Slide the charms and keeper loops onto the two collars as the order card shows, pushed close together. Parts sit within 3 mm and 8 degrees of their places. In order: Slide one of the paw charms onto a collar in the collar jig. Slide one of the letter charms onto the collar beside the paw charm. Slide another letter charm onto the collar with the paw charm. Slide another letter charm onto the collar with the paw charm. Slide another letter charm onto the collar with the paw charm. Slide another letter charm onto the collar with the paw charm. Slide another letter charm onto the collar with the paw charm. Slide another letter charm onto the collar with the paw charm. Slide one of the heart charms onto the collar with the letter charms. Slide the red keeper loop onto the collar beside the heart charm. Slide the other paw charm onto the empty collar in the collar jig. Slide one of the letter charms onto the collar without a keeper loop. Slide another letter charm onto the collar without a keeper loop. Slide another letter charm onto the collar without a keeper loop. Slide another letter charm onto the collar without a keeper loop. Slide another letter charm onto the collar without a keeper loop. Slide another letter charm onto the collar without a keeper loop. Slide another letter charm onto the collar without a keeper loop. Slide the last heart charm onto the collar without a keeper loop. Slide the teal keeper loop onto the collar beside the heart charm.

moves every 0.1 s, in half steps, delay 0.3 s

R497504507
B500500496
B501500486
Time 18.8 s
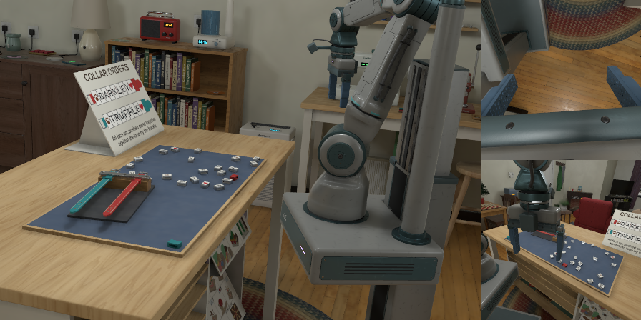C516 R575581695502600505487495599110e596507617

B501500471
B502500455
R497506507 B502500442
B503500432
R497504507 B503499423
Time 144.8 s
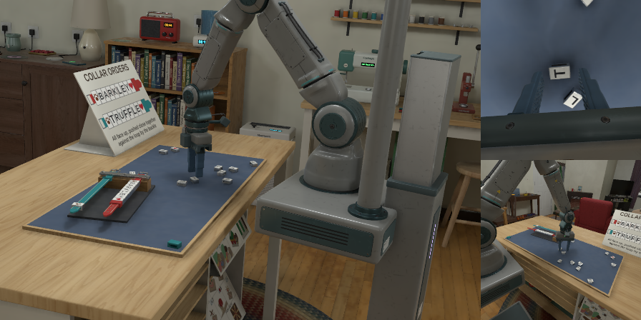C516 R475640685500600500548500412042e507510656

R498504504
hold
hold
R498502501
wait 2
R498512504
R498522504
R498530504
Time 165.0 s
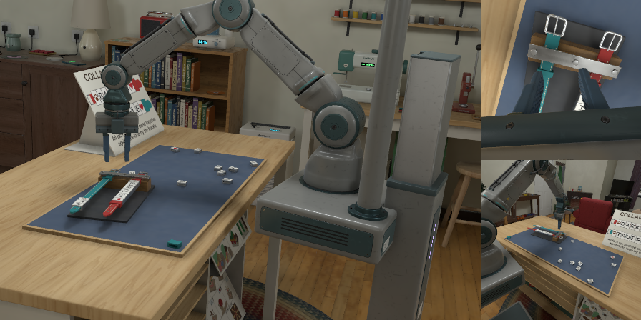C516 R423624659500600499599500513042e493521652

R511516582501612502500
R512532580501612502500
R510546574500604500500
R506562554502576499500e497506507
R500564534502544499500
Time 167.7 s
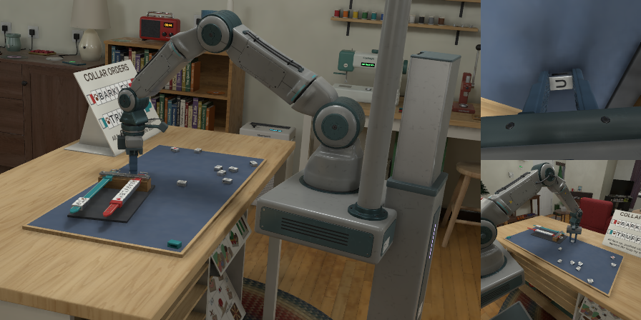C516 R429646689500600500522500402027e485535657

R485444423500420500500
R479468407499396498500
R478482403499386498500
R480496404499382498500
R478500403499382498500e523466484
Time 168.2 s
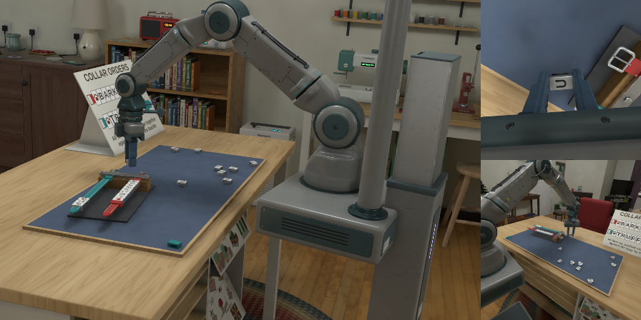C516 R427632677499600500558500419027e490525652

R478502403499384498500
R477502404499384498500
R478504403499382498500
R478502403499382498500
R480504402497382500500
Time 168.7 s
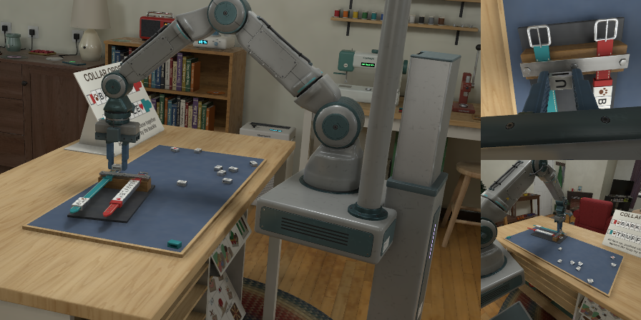C516 R423630653500600500600500507027e490524649

R478504403497384500500
R478504403499384498500e501496484
R477502401500382500500e497500482
R477502401500382500500e493502480
R477502401500382500500
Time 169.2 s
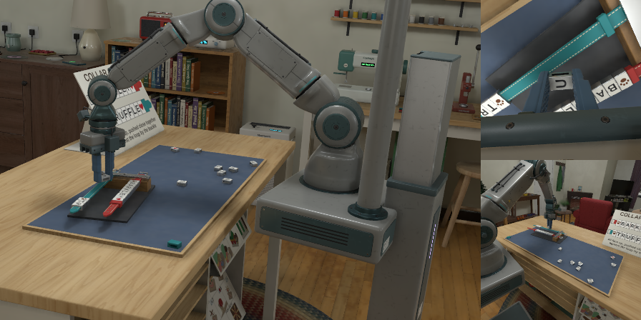C516 R418630628500600500545500589027e486528646

R480504402499382498500
R480504402499382498500
R479502400499382498500
R477504401500386500500
R479512407500404500500
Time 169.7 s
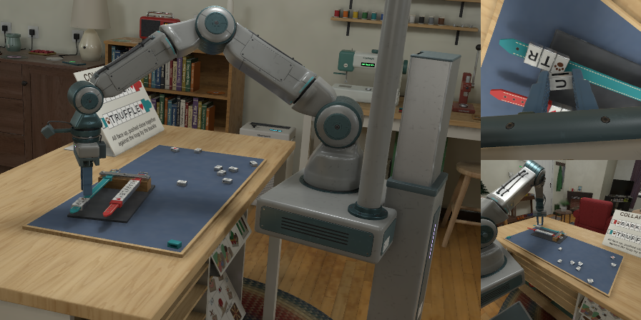C516 R414630606500600500456500590027e481535642

R483522424500426500500
R490534458500454500500
R497540495498478501500
R498528518
R500514524e509476523
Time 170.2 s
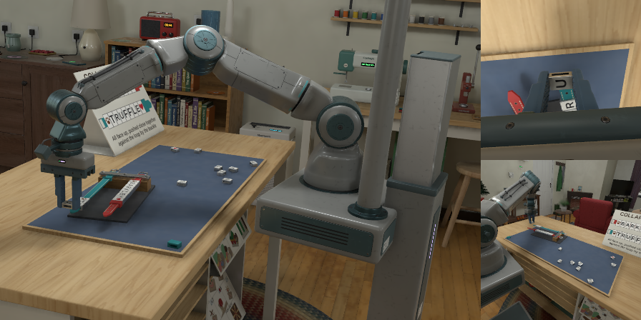C516 R410632582500600500403500522027e474546631

R500504522499500498500
R498504521
R498502514
R496502505502500499500
hold
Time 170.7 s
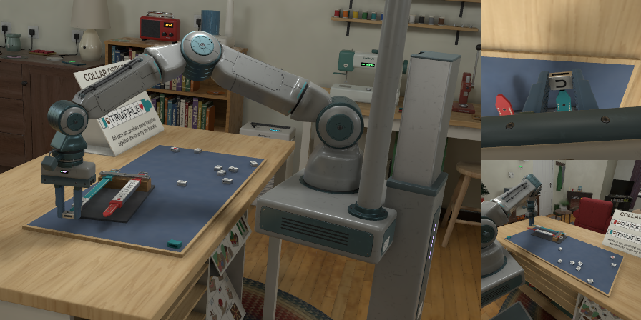C516 R410637584500600500401500513027e474549634

hold
hold
R499502516
R501502529
R502502548
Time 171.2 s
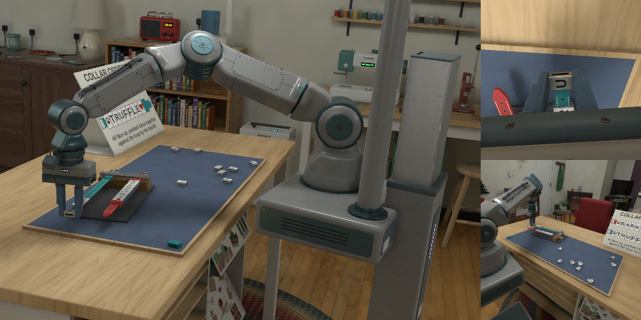C516 R410637586500600500401500513027e474549635

R502502555
R502502548
R500502532500500500511
hold
R496504505
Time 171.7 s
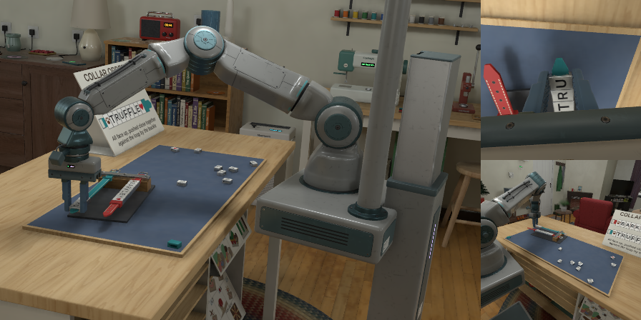C516 R411637596500600500401500513027e475546640

hold
hold
hold
R497456502500502500500
R499414508500504500500
R507404520500510500500
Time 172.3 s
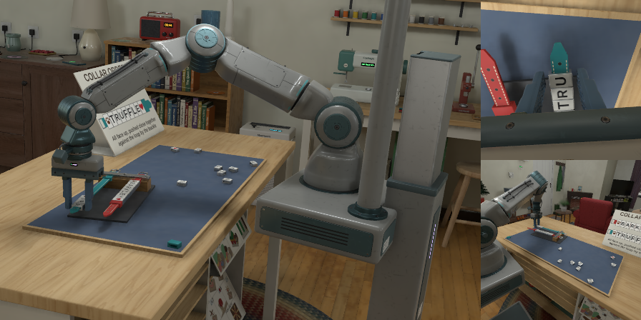C516 R412637598500600500401500512038e476545643

R519434531499518498504
R536468555499530498500e556424541
R556488580500542500500
R571500602500550500500
R577502607500554500500
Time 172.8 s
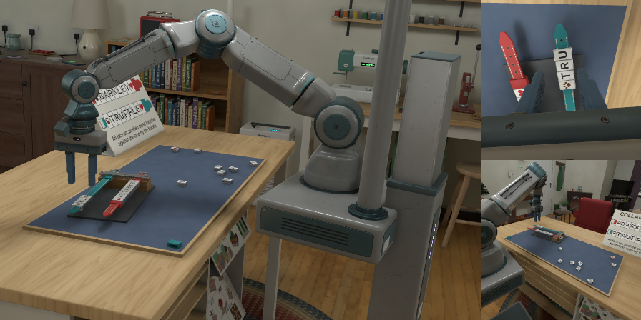C516 R414621602500600500402500519042e482535646

R580504610499556498500
R581502612499558498500
R581502612499558498500
R580502610500558500500e600430521
R580502610500556500500
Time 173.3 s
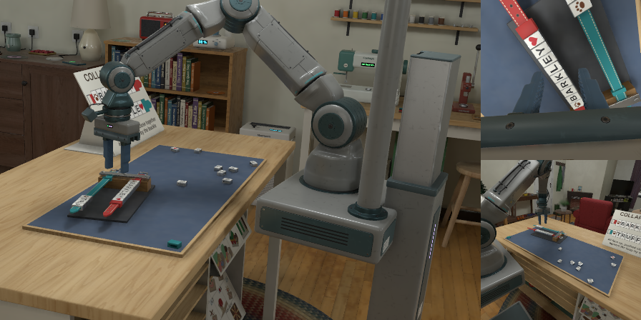C516 R432619625500600500418500558042e498519659

R580502610500556500500
R580502610500556500500
R580502608499556498500
R580502610500558497500
R580502610500558497500
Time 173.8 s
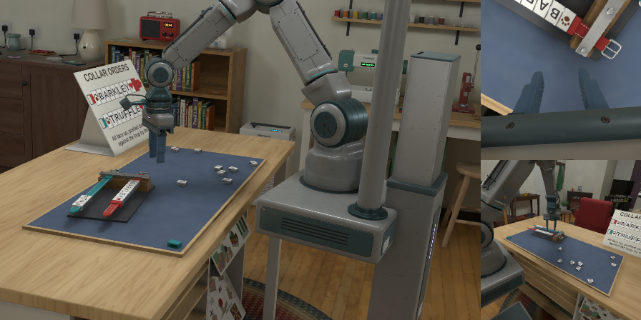C516 R453619653499600500457500590042e517507666

R578502609500556500500
R580504610500556500500
R577514607500556500500e566478503
R573528600502554499500
R561554587502546499500
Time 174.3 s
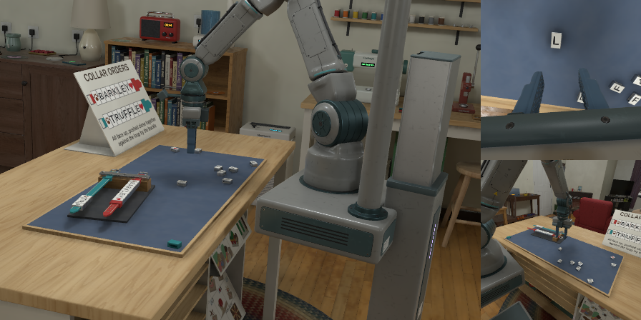C516 R476619683500600500510500599042e534501670

R545576568500536500500
R524586542500522500500
R510578522500512500500
R500550507
hold
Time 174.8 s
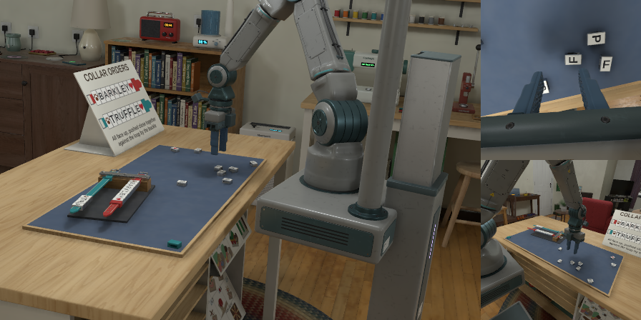C516 R492629704500600500547500588042e536505678

hold
hold
hold
hold
hold
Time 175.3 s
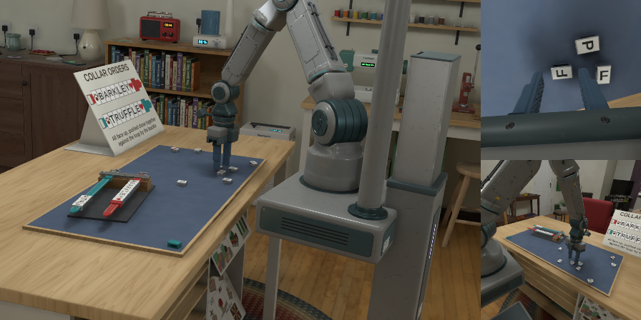C516 R493639706500600500552500586042e532510683

R498504504
hold
hold
R498502501
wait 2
R497514502500502500500
R497524502
R497532502
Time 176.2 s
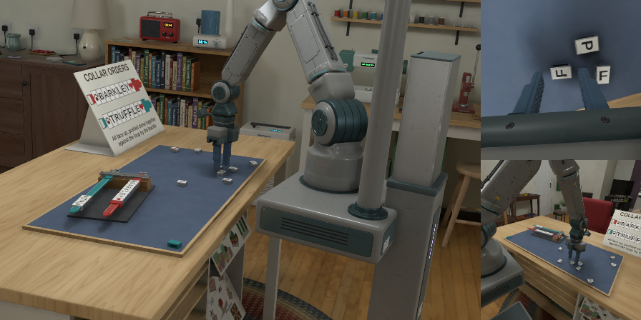C516 R494639706500600500551500586042e533510683

R498532501
R498524501
R498516501
hold
hold
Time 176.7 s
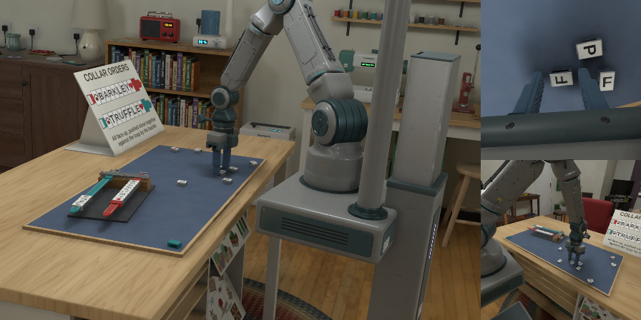C516 R493644707500600500552500585042e530513685

hold
R497504502500500500478
hold
hold
hold
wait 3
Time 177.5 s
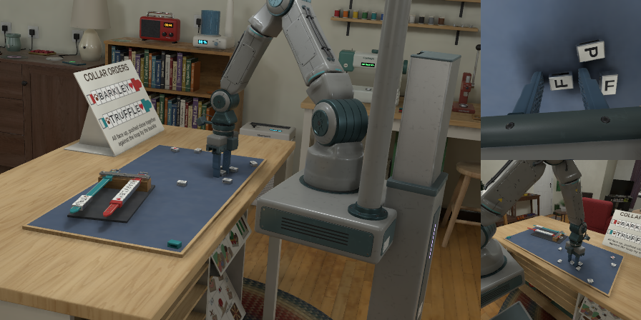C516 R493646707500600500552500585031e529514686

hold
R494468495502500499490
R489436484500496500500
R467424452500484500500
R449442423499472498500
R430466400499458498500e505460438
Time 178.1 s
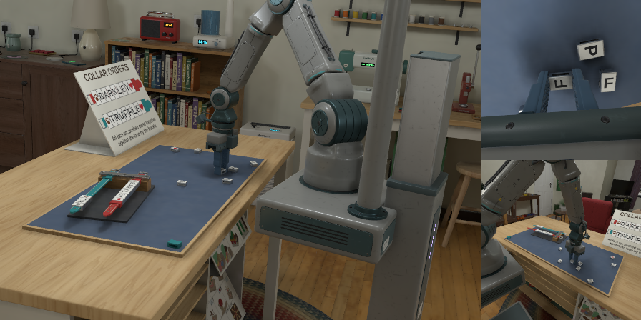C516 R492639705500600500551500586027e531510682

R423484390499450498500e493474449
R421496387500444500500e483482455
R417502385498444501500e476488456
R419504384498444501500e472492456
R419504384500442500500e469496459
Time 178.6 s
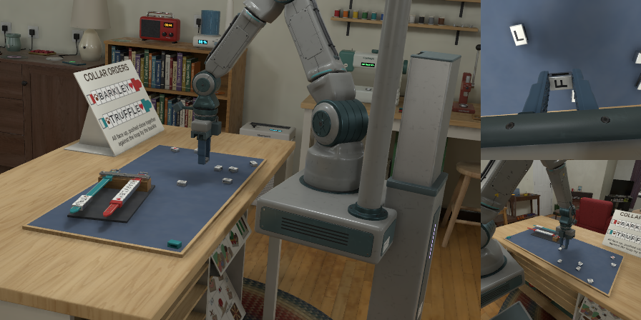C516 R479630684500600500523500597027e529505673

R419502384500442500500e467498460
R419502384499444498500
R419502384497444500500
R419502384498442501500
R420502382498442501500
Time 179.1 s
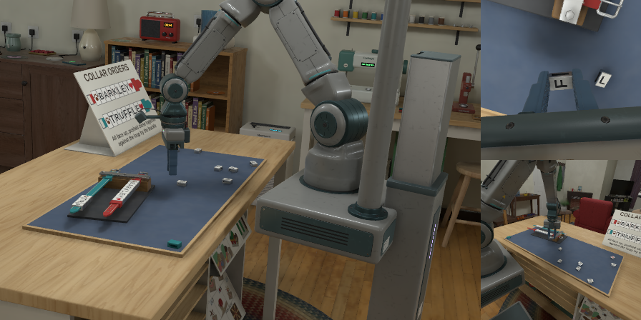C516 R459630654500600501473499596027e515509667

R420502382500444500500
R419504384500444500500
R417504382500444500500
R417502382498444501500e452538446
R417502382498444501500e452542441
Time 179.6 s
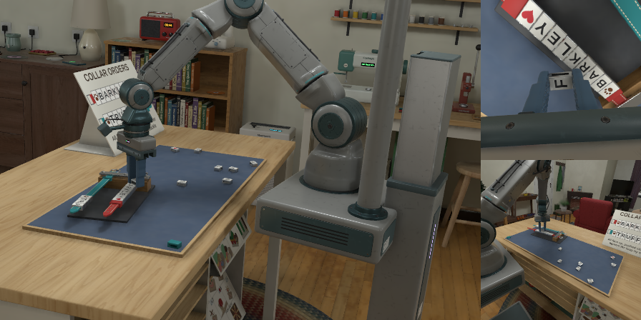C516 R437630622501600500427500568027e495521656

R420502382498444501500e453546433
R421506384501446502500e458548422
R429518396501458502500
R439528413498472501500
R462534456498486501500
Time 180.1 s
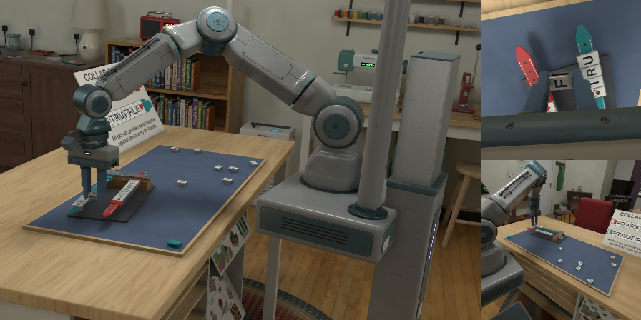C516 R419630595501600500404501530027e482534645

R483534493
R495522518
R499510523
R500502524
R500502522
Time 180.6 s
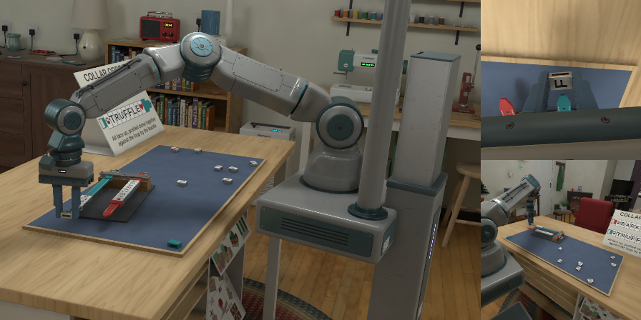C516 R410636582500600500401500512027e473549631

R498502514
R496504505
hold
hold
hold
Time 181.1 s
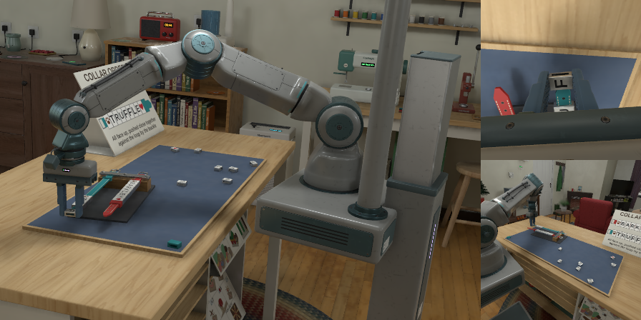C516 R410637586500600500401500513027e474548635

hold
hold
R496502498
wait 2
R496502501
hold
R496502508
R498502521
R499502540
R501502553
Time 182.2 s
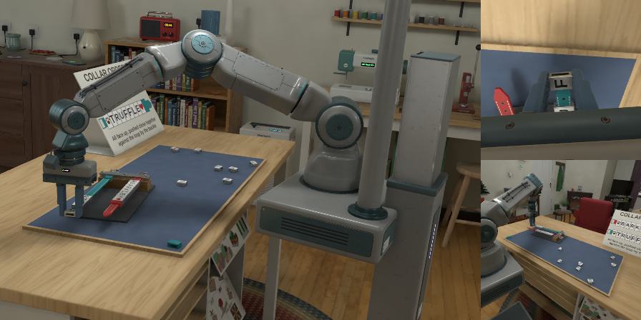C516 R410637586500600500401500513027e474548635

R502502552
R500502539
R498502521502500499511
R496502508
R497502502500500500500
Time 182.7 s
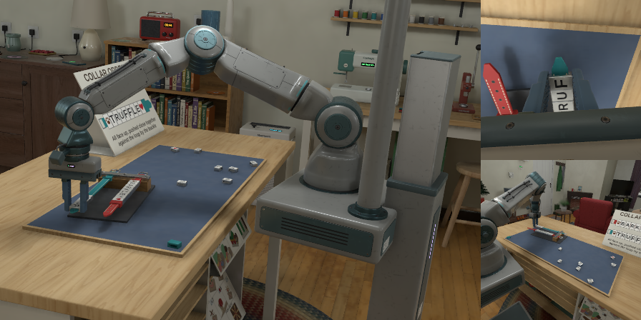C516 R411637596500600500401500513027e476546642

hold
hold
hold
hold
hold
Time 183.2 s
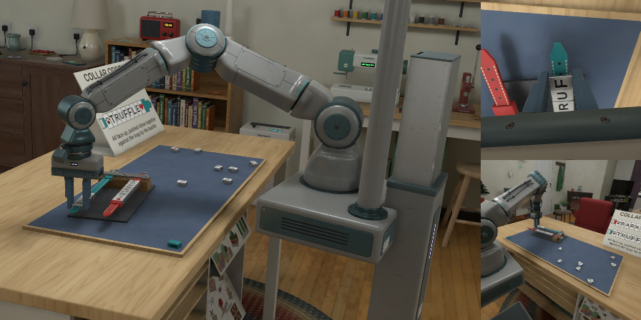C516 R412637598500600500401500513035e476545643

R497458502500502500500
R499416508500506500500e536430509
R507406520500516500500e544420518
R518436533500526500500
R537468557500546500500
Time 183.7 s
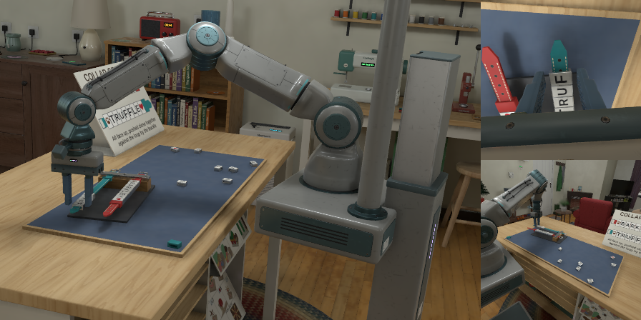C516 R411631599500600500401500513038e477544643

R559488581500564500500
R574500602499582498500
R578502609499590498500
R580502610500594500500
R581502609500594500500
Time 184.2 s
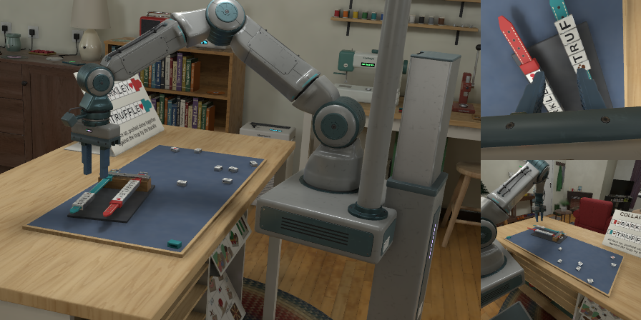C516 R424619615500600500417500555038e490525653

R581502609500594500500e597424513
R580502610499592498500
R581502612499592498500
R581502609500594500500
R580502608502594499500
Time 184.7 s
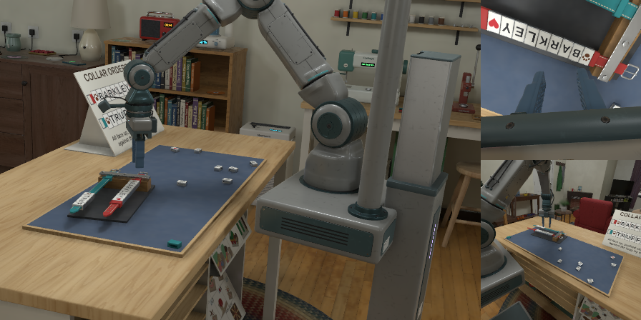C516 R443619639499600500476500597038e506512658

R580502608500594500500
R580502610500592500500
R582502611500592500500
R581502609502592499500
R580504608500594497500
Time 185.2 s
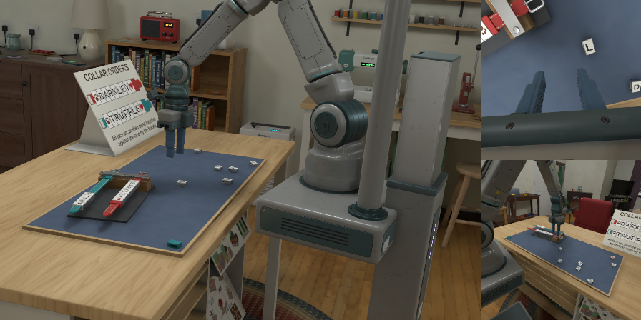C516 R464620667499600500555500584038e521502660

R580504610500592500500
R580506610500592500500
R580512608502592499500e545488512
R575526601502588499500
R564554587500574500500
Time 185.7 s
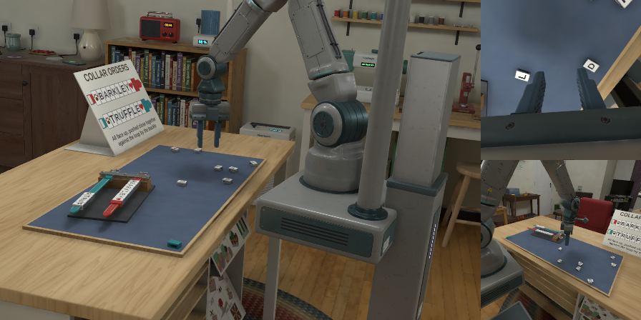C516 R488620697499600500600501509038e532499664

R548578569500558500500
R525586543502536499500
R512578524502518499500
R501548509
hold
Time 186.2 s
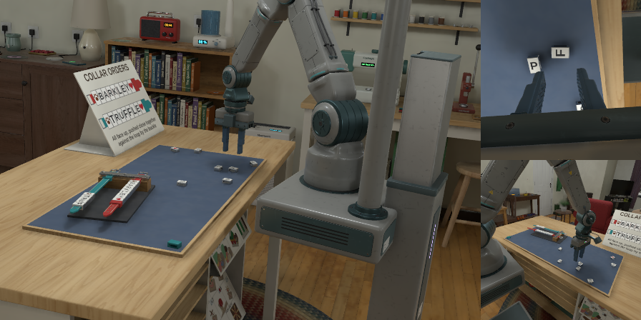C516 R503634716500600500588500452038e531506677

R497504502
R497504500
hold
R498508501500502500500
R497518502500504500500
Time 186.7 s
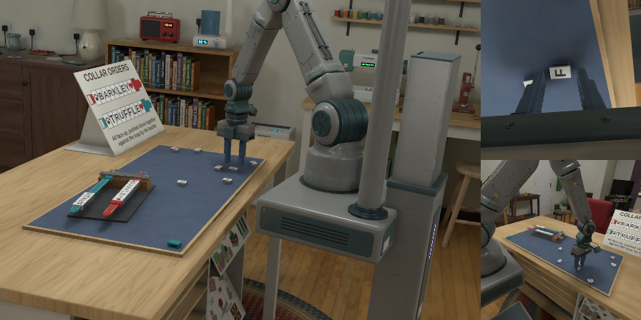C516 R503640717500600500587500450038e528510680

R497528502500504500500
R497532502
R498528501
R498520501
R497512502
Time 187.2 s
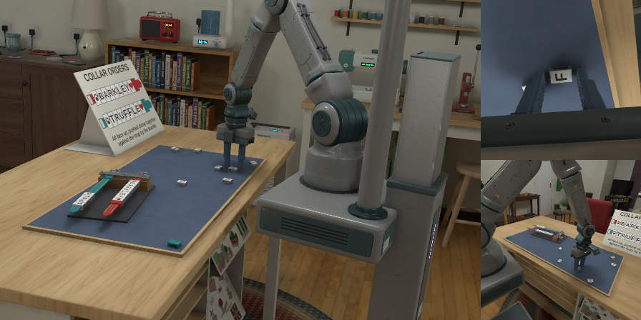C516 R503643718500600500586500448038e527511682

hold
R498506501499500498482
hold
hold
hold
